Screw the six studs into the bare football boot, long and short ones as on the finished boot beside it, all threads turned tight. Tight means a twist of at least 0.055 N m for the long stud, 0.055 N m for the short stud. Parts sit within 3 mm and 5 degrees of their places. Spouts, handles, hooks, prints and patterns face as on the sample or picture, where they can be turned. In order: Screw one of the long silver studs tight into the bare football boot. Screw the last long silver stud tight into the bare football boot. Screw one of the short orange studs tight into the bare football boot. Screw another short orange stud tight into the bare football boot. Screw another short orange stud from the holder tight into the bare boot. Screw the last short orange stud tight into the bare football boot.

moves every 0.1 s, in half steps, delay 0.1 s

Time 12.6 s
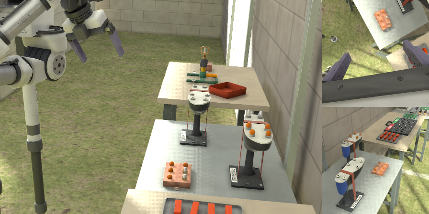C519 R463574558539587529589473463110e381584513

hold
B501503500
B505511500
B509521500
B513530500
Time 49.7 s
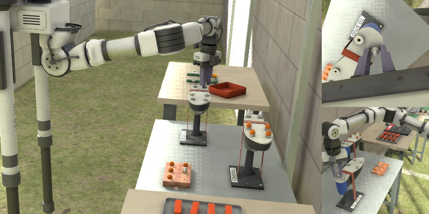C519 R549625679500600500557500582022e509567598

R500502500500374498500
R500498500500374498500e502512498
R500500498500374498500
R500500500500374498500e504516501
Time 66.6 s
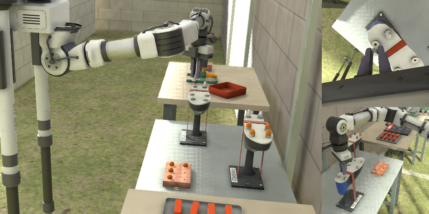C519 R539620680500600500582500443013e509567595

R500524500
R500518500
R500512500
R500508500
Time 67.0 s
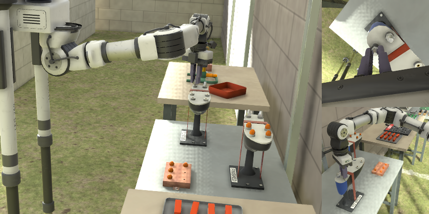C519 R539624680500600500583500444013e509569595

hold
hold
R502504500500548500500e498492500
R502504500500596500500
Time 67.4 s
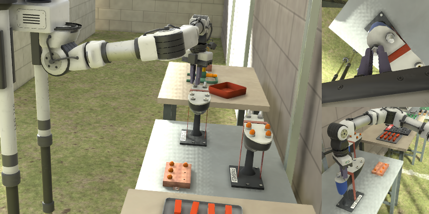C519 R539624680500600500577500436013e509569595

R502504500500624500500e494476501
R502504500500626502500
R502504500500626502500e493476503
R502504500500626502500
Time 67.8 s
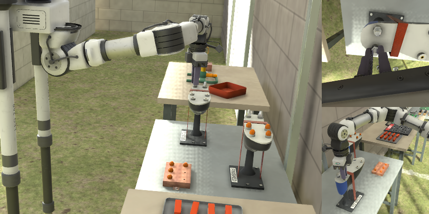C519 R539624680500600500503500400013e508564596

R502504498500626502500e493474503
R502504498500626502500
R502504498502626502500e498492500
R502504498502626502500
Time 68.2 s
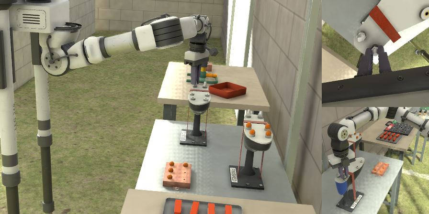C519 R539624680501600500427500432013e507560596

R500504498502626502500
R500502498502626502500e500502498
R500502498502626502500
R500502498502628502500
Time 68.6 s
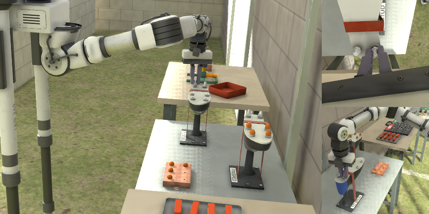C519 R539624680501600499401501511013e507560597

R500502498502628502500e503510496
R500502498502626502500
R500502498502626502500
R498502498502626502500e499500496
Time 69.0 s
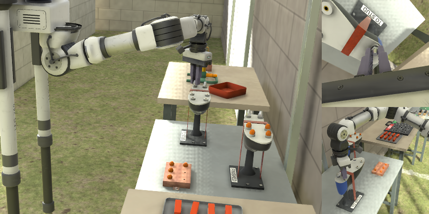C519 R539625680501600499444501583013e507560597

R498502498504626503500
R498502500504626503500
R498502500502626502500e501504496
R500502500502626502500e503512494
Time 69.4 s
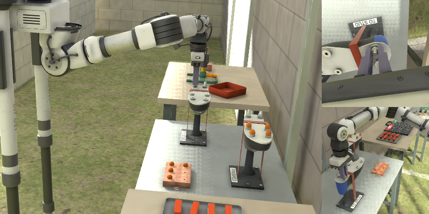C519 R539625680500600499526501597013e507559597

R500502500502626502500
R500502500502626502500e501504496
R500502500502626502500e501506496
R500502500502618502510
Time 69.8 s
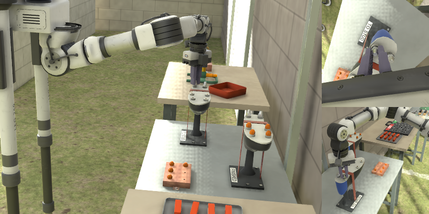C519 R539625680500600499585500552013e507560597

R500502500502578500509
hold
R500500500502506500500
hold
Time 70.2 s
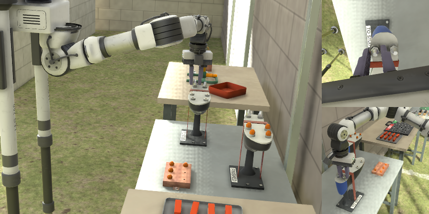C519 R539625680500600500600500510023e507560596

hold
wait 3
R500500500500450500500
R500500500500402500500e507520497
R500502500500376500500
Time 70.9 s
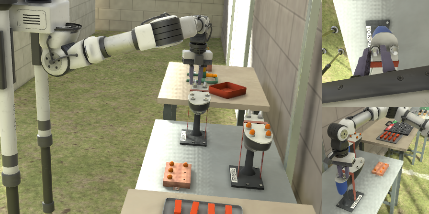C519 R539625680500600500595500530022e507562596

R500500500500374498500e507524497
R500500500500374498500e505522497
R500500500500374498500
R500500500500374500500e506522501
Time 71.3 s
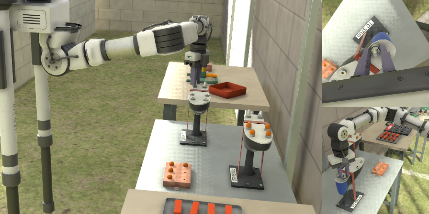C519 R539625680500600500539500592022e509567595

R500500500500372500500
R500500500500374498500e504514501
R500502500500374498500
R500500500500374498500e502514498
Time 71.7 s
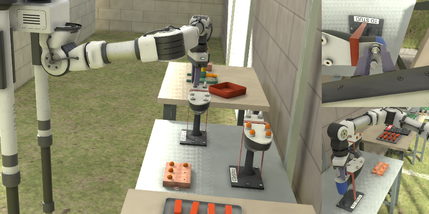C519 R539625680500600500455500589022e510571595

R500500500500372500500
R500498500500372500500e503512505
R500500500500374498500
R500500500500374498500e502512500
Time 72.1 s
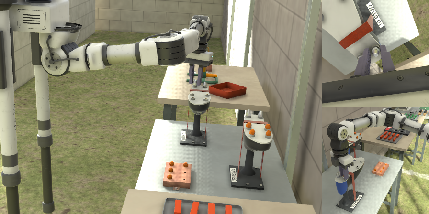C519 R539625680499600500403499522022e510574595

R500500500500374498500
R500498500500374498500e502508502
R500500500500374498500
R500500500500374498500e500508498
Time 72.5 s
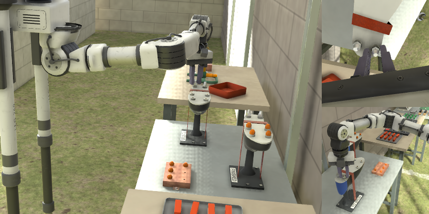C519 R539625680500600500420500440022e511577595

R500500500500372498500
R500500500500372498500e502506502
R500500500500374498500
R500500500500374498500e502506502
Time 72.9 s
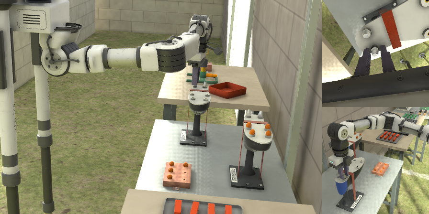C519 R539624680500600500484500401022e511578596

R500500500500382500478
R500500500500422500500
R500500500500466500500
R500500500
